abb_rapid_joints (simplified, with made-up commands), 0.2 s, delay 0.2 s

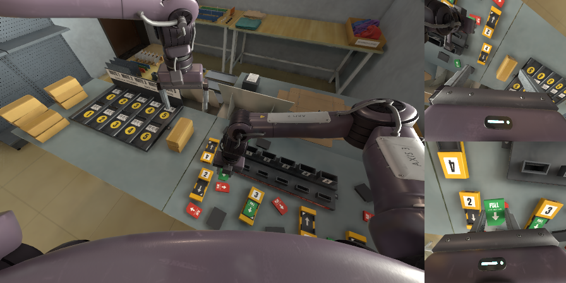R joints 83 28 -105 104 -68 -8 -2, 400 -52 945, -3 10 -99, -23 -97 -9, 41. L joints 132 17 -120 90 -75 40 158, 506 82 1228, 0 0 -100, 0 100 0, 110. Torso joints 850. Base. Head 0 54. Camera 130 0 1551, 58 0 -81, 0 -100 0
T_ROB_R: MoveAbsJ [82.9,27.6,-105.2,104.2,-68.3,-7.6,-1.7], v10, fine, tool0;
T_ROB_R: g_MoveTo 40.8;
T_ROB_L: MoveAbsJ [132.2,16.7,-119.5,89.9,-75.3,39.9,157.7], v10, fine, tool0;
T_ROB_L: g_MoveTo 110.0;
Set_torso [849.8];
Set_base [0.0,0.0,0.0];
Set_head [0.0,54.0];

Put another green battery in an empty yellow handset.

T_ROB_R: MoveAbsJ [76.1,13.0,-104.0,95.9,-67.1,-11.7,10.6], v300, fine, tool0;
T_ROB_R: g_MoveTo 31.4;
Set_base [0.1,0.0,0.0];
